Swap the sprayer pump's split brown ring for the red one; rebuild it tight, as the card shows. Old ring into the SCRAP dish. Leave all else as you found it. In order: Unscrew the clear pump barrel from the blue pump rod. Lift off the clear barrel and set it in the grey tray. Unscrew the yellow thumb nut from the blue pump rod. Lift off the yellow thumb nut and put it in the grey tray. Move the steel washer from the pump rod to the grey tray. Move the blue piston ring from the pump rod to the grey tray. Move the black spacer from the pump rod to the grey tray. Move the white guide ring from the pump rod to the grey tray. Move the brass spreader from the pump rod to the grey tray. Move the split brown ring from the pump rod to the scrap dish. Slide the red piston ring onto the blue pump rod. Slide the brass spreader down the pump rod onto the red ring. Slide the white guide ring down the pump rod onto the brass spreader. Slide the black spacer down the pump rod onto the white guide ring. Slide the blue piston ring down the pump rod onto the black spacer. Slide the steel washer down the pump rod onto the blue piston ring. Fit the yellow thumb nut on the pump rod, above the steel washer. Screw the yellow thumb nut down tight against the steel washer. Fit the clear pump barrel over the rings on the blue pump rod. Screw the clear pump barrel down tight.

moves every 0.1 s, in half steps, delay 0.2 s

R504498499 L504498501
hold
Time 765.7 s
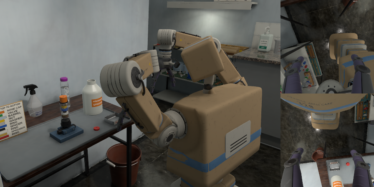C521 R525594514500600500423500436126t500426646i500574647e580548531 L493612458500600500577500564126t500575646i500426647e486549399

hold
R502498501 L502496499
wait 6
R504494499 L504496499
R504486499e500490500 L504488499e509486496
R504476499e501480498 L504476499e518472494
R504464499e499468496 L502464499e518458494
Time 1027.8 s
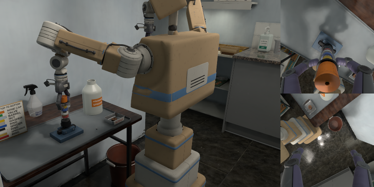C521 R510565612500600500479500598126t500426646i500574647e568489602 L403625517500600500507500600040t500529630i500472630e417531470

L502482499
L502464499t500504504i500494505
L502444499i500499501e512466503
L502430501
L502424501
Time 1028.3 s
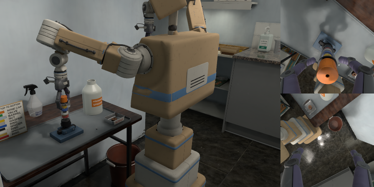C521 R510565612500600500479500598126t500426646i500574647e568489602 L403619517500600500507500600058t500537636i500463638e418528469

L507422498t500501500
L516420488
L529422477e523450477
L547434463e525450461
L559450451e520462449
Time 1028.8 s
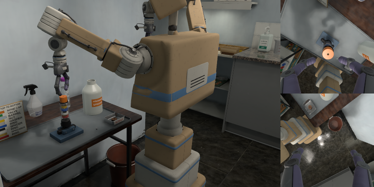C521 R510565612500600500479500598126t500426646i500574647e567489602 L406600515500600500507500600058t500537636i500463638e422516464

L556472455498502499500
L540488467
L524496481
hold
hold
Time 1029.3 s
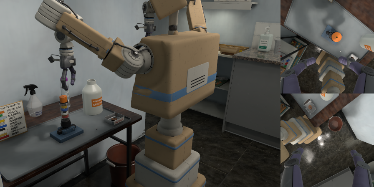C521 R510565612500600500479500598126t500426646i500574647e567489602 L417593506499600500508500600058t500537636i500463638e425511454

hold
hold
hold
hold
L504498499
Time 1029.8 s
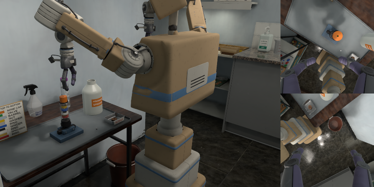C521 R510565612500600500479500598126t500426646i500574647e567489602 L417593506500600500508500600058t500537636i500463638e425511454

hold
hold
hold
hold
hold
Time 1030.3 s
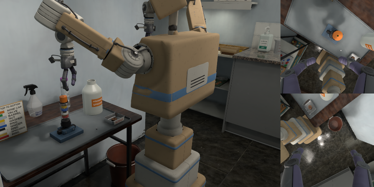C521 R510565612500600500479500598126t500426646i500574647e567489602 L417593506500600500508500600058t500537636i500463638e425511454

done
